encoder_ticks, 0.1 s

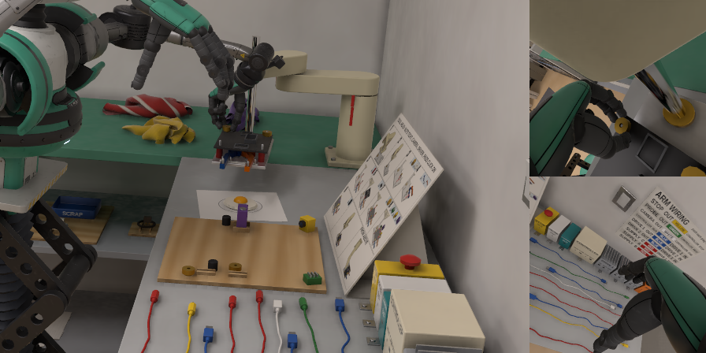R joints 12 98 35 94 98 -95 9, 394 -472 455, 0 0 -100, 100 0 0, 96, tips 15 -12 123, 21 106 124, 4 106 125, -13 107 122, -28 104 102. L joints 106 78 -109 87 -104 116 -27, 367 556 136, 1 0 -100, 84 -54 0, 21, tips 15 -28 124, 24 -64 125, 6 -65 125, -10 -40 66, -21 -39 60. Torso joints 294. Base. Camera 566 -1638 713, -4 95 -31, 99 7 8
2190,3165,2446,3118,3158,966,2148,96,15,-12,123,21,106,124,4,106,125,-13,107,122,-28,104,102,3251,2938,809,3035,867,3362,1736,21,15,-28,124,24,-64,125,6,-65,125,-10,-40,66,-21,-39,60,294,0,0,2048

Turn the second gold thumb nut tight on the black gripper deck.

2189,3166,2446,3118,3159,967,2148,96,15,-12,123,21,106,124,4,106,125,-13,107,122,-28,104,102,3249,2939,808,3038,862,3358,1728,18,15,-30,124,24,-63,125,6,-63,125,-10,-41,66,-21,-39,60,294,0,0,2048
